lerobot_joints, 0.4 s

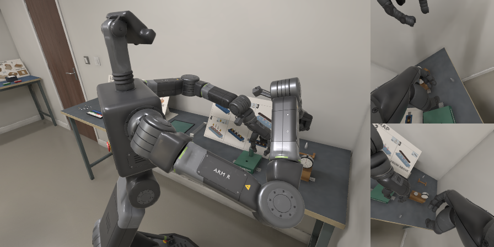R joints 57 49 -30 112 60 -96 26, 481 -257 301, 0 0 -100, 97 26 0, 24, tips 15 28 124, 24 66 126, 7 67 125, -10 40 66, -22 39 60. L joints 84 8 -95 82 66 -51 33, 490 -127 156, -1 0 -100, -64 77 0, 28, tips 15 -25 124, 24 -68 126, 6 -68 125, -10 -40 66, -21 -39 60. Torso joints 390. Base. Camera -89 -698 699, 34 82 -45, 91 -41 -7
{"right_j1.pos": 56.7, "right_j2.pos": 48.6, "right_j3.pos": -29.7, "right_j4.pos": 112.2, "right_j5.pos": 60.0, "right_j6.pos": -95.6, "right_j7.pos": 25.8, "right_grip.pos": 25, "right_thumb_x.pos": 14.6, "right_thumb_y.pos": 27.5, "right_thumb_z.pos": 124.4, "right_index_x.pos": 23.8, "right_index_y.pos": 66.3, "right_index_z.pos": 125.6, "right_middle_x.pos": 6.6, "right_middle_y.pos": 66.6, "right_middle_z.pos": 125.3, "right_ring_x.pos": -10.0, "right_ring_y.pos": 40.2, "right_ring_z.pos": 65.9, "right_little_x.pos": -21.6, "right_little_y.pos": 39.4, "right_little_z.pos": 59.7, "left_j1.pos": 84.4, "left_j2.pos": 8.1, "left_j3.pos": -94.8, "left_j4.pos": 82.5, "left_j5.pos": 66.4, "left_j6.pos": -50.9, "left_j7.pos": 32.6, "left_grip.pos": 29, "left_thumb_x.pos": 14.6, "left_thumb_y.pos": -25.1, "left_thumb_z.pos": 124.4, "left_index_x.pos": 23.6, "left_index_y.pos": -68.5, "left_index_z.pos": 125.7, "left_middle_x.pos": 6.4, "left_middle_y.pos": -68.2, "left_middle_z.pos": 125.3, "left_ring_x.pos": -9.6, "left_ring_y.pos": -40.0, "left_ring_z.pos": 65.6, "left_little_x.pos": -21.3, "left_little_y.pos": -39.0, "left_little_z.pos": 59.8, "t1.pos": 389.8, "forward.pos": 0.0, "left.pos": 0.0, "turn_left.pos": 0.0}

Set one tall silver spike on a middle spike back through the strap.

{"right_j1.pos": 56.8, "right_j2.pos": 48.5, "right_j3.pos": -29.7, "right_j4.pos": 112.3, "right_j5.pos": 60.0, "right_j6.pos": -95.6, "right_j7.pos": 25.9, "right_grip.pos": 25, "right_thumb_x.pos": 14.7, "right_thumb_y.pos": 27.4, "right_thumb_z.pos": 124.4, "right_index_x.pos": 23.7, "right_index_y.pos": 66.7, "right_index_z.pos": 125.6, "right_middle_x.pos": 6.6, "right_middle_y.pos": 66.7, "right_middle_z.pos": 125.2, "right_ring_x.pos": -10.0, "right_ring_y.pos": 40.2, "right_ring_z.pos": 65.7, "right_little_x.pos": -21.7, "right_little_y.pos": 39.5, "right_little_z.pos": 59.2, "left_j1.pos": 74.9, "left_j2.pos": -5.7, "left_j3.pos": -93.8, "left_j4.pos": 61.6, "left_j5.pos": 68.9, "left_j6.pos": -44.5, "left_j7.pos": 14.3, "left_grip.pos": 29, "left_thumb_x.pos": 14.8, "left_thumb_y.pos": -24.9, "left_thumb_z.pos": 124.4, "left_index_x.pos": 23.6, "left_index_y.pos": -68.5, "left_index_z.pos": 125.7, "left_middle_x.pos": 6.3, "left_middle_y.pos": -68.2, "left_middle_z.pos": 125.3, "left_ring_x.pos": -9.6, "left_ring_y.pos": -40.0, "left_ring_z.pos": 65.7, "left_little_x.pos": -21.1, "left_little_y.pos": -39.1, "left_little_z.pos": 59.9, "t1.pos": 389.8, "forward.pos": 0.0, "left.pos": 0.2, "turn_left.pos": 0.0}
